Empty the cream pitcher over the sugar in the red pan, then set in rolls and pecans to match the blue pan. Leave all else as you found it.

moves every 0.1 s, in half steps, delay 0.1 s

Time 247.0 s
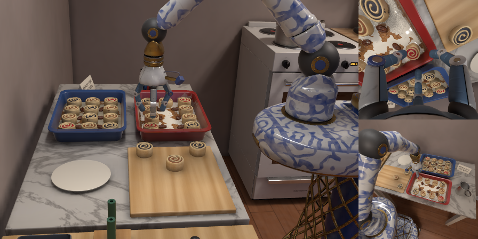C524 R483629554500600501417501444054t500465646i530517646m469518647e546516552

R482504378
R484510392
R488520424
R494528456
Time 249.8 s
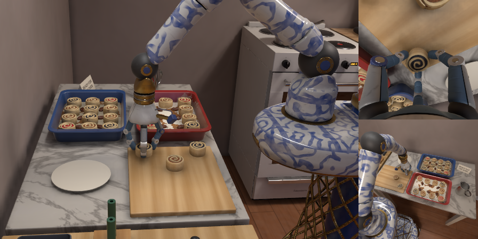C524 R478647526500600500417500444046t500469647i528516646m473515647e535527537

hold
R500496500t500502499i498499499m503498499
R500488500500498498500i498499500
R500474500t500502500
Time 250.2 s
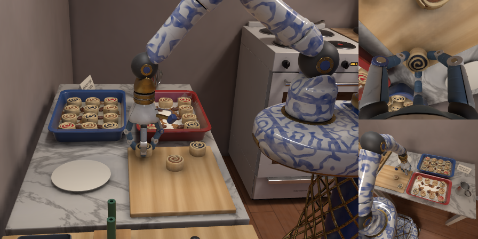C524 R478647526500600500417500444041t500471646i525515646m476514646e535527537

R500450502
R504432516
R512430552
R518442588
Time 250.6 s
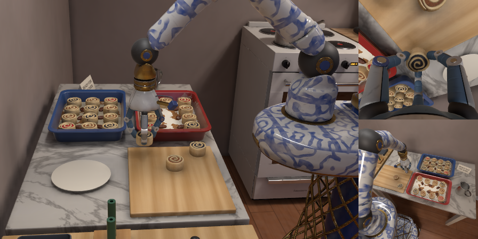C524 R479636529500600500417500444040t500472646i525515646m476514646e539522538

R522466612
R526488622
R528498626
R528500626
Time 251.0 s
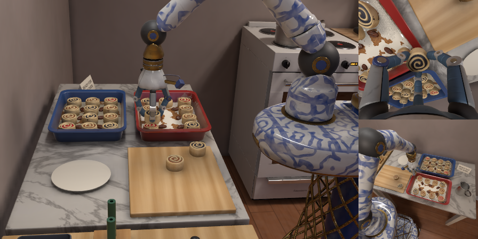C524 R484629553500600500417500444040t500472647i525515646m476514646e546515549

R526500626
R524500626
R526498626
R526500620
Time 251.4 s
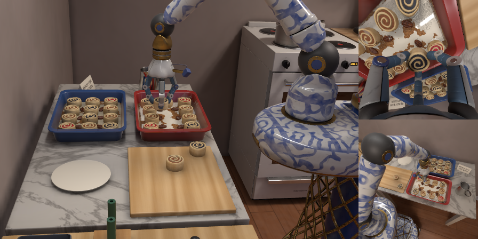C524 R490629580500600499417500444040t500472647i525515646m476514646e550515561

R524506608
R518512586
R512522556
R506522530
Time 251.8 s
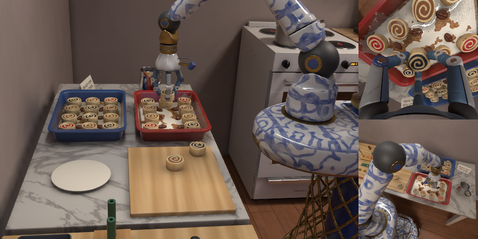C524 R495631601501600499417500444040t500472647i525515646m476514646e552518572

R502514512
hold
hold
hold
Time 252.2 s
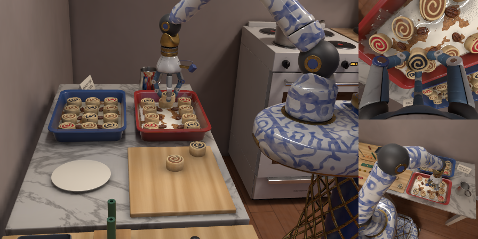C524 R495634603501600500417500444040t500472647i525515646m476514646e551520574

hold
hold
R500518500
R500538500
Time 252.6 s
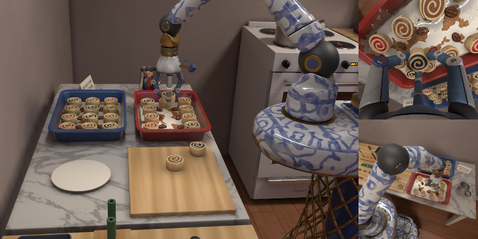C524 R495634603500600500417500444040t500472647i525515646m476514646e551520574

R500548500500502502500
R500544498
R502540498
R500532500
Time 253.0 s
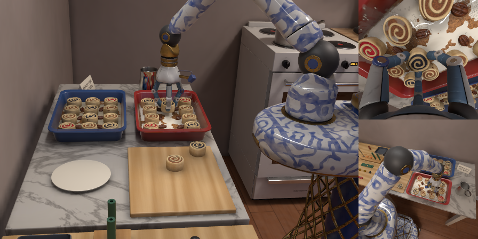C524 R495644603500600500417500444040t500472647i525515646m476514646e547524576

R500518500
hold
R502500500
hold
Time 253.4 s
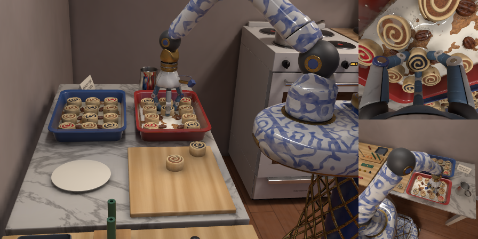C524 R495647603500600500417500444040t500472647i525515646m476514646e546526577

hold
hold
hold
hold
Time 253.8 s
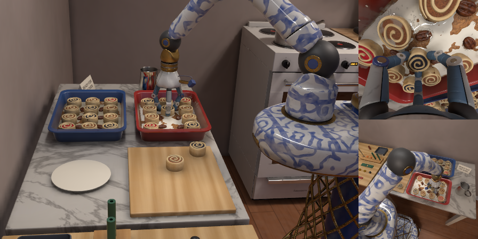C524 R495647603500600500417500444040t500472647i525515646m476514646e546526577

hold
Rt500498500i502501500m498501500
Rt500494500i504502500m495503500
Rt500494500i505503500m494504500
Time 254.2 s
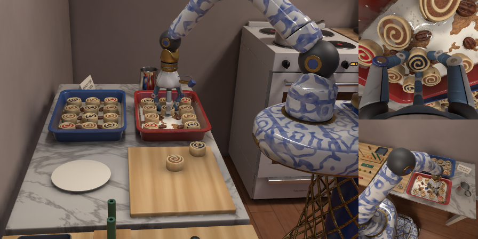C524 R495647603500600500417500444043t500470647i526515647m475514646e546526577

Rt500495500i504502500m495503500
Rt500498500
R500484500
R500454500
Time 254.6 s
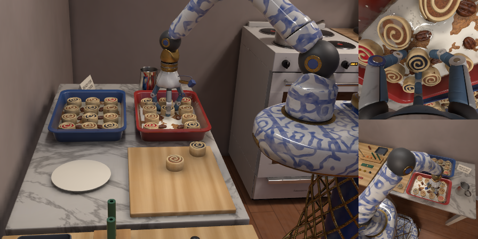C524 R495647603500600500417500444054t500465647i530518647m470518646e546526577

R506430484
R516420456
R524434422
R534464398
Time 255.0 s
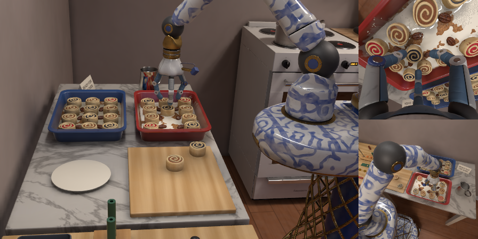C524 R497633597499600500417500444055t500465647i531518647m469518646e552518572

R540488384
R542496378
R542498378
R540500380
